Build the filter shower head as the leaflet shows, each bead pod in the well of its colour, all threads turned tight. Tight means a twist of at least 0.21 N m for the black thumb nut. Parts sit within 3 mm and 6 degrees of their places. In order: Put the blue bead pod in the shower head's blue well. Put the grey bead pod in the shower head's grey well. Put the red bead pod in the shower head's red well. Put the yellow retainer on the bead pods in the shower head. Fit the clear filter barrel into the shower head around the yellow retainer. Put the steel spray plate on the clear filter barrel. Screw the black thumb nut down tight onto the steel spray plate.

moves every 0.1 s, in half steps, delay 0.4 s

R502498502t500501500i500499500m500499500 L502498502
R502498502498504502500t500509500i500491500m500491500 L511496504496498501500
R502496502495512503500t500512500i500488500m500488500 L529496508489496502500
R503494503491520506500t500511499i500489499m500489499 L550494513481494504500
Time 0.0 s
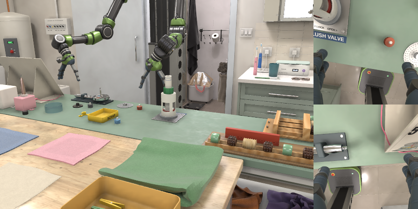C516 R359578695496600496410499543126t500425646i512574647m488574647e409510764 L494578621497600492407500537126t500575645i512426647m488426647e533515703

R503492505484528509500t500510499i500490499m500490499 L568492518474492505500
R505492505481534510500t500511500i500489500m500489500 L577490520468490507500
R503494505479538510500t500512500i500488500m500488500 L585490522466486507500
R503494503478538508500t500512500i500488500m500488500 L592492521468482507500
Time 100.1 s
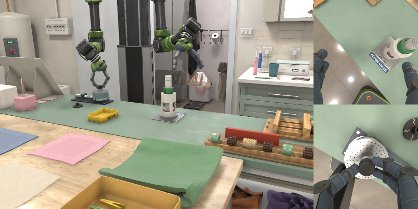C516 R415584661500600499404500471021t500480645i512518646m488519646e398531743 L539550610515587452404500471126t500575645i512426647m488426647e510530714

R500498502500540500500
R498498502500578500500i500493498
R498498502500610500500
R500498502498624500500
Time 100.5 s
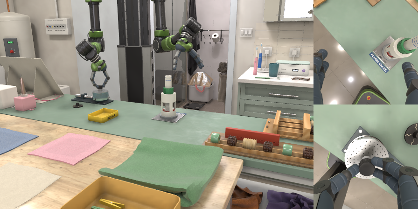C516 R415584661500600500405500468019t500481644i512518646m488518646e398531742 L540550611515587452404500471126t500575645i512426647m488426647e510530714

R500498502498632500500
R500498502498634500500
R500498502498628500500
R500498502498608500500t500506499i500495499m500496499
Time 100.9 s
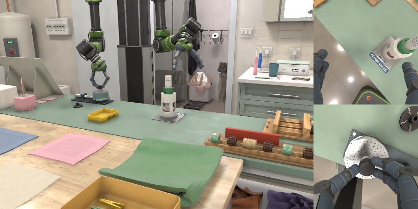C516 R415584661500600501401500515019t500481644i512517646m488518646e398530752 L540550610515587452404500471126t500575645i512426647m488426647e510530714

R500498502498538500500t500502500i500498500m500499500
R502498502498462500500t500499500i500501500m500501500
R502500502500402502500t500498500i500502500m500502500
R502500502500376502500
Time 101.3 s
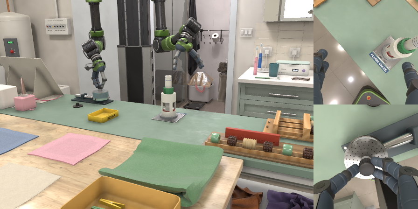C516 R415584661500600501442499581019t500481644i512517646m488518646e396528762 L540550610515587452404500471126t500575645i512426647m488426647e510530714

R502498502500368500500
R500498502498366498500t500503500i500498500m500498500
R500498502500372498500t500502500m500498500
R499498504500390498500t500505498i500495498m500496499
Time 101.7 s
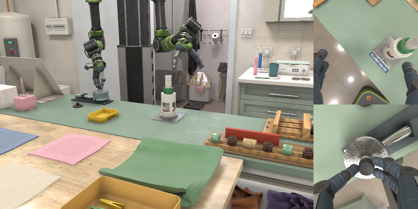C516 R415584661499600501425499567023t500479645i512519647m488519646e398529758 L539550611515587452404500471126t500575645i512426647m488426647e510530714

R500498502502460498500t500508497i500493498m500494498
R500498502502538500500
R498498502502598500500t500506498
R498498502500624500500t500504499i500497499m500495499
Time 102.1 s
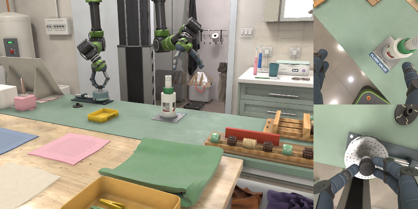C516 R415584661500600499400499494021t500480645i512519647m488519646e398530746 L540550610515587452404500471126t500575645i512426647m488426647e510530714

R500498502498632500500t500505499
R500498502498634500500t500506498i500496499m500495499
R500498502498628500500t500508497m500494498
R500498502498610500500t500506498m500496499
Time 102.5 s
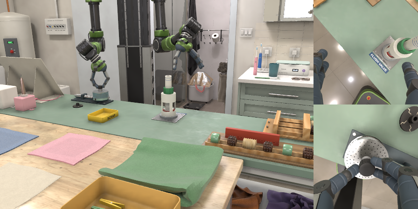C516 R415584661499600501401499515019t500481644i512517646m488518646e398530752 L540550610515587452404500471126t500575645i512426647m488426647e510530714

R500496502496540499500t500502500i500499500m500499500
R502498502498462502500t500499500i500501500m500501500
R502498502498402502500t500498500i500502500m500502500
R502498502500376500500t500498500i500502500m500503500
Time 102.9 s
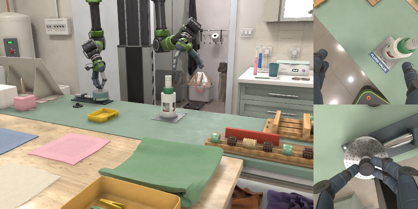C516 R415584661500600501441499581019t500481645i512517646m488518646e396528761 L540550611515587452404500471126t500575645i512426647m488426647e510530714

R500498502500368498500
R500498502500366498500m500501500
R500498502500372498500t500503499i500496499m500497499
R500498502500390498500t500507498i500493498m500494498
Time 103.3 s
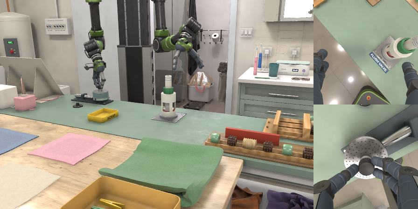C516 R415584661499600500425499567023t500479645i512519647m488519646e398529758 L540550611515587452404500471126t500575645i512426647m488426647e510530714

R500498502500460498500t500509497i500492498m500492498
R500498502500538500500
R500498502500598500500
R500498502500624500500m500493498
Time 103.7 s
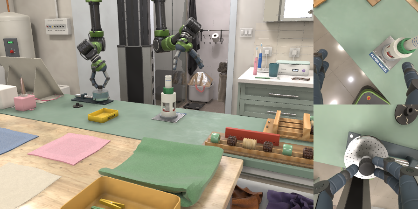C516 R415584661500600500400500494022t500479645i512519646m488519646e398530745 L539550610515587452404500471126t500575645i512426647m488426647e510530714

R500498502500632500500
R500498502500634500500
R500498502498630500500
R500498502496610499500t500505499i500496499m500495499
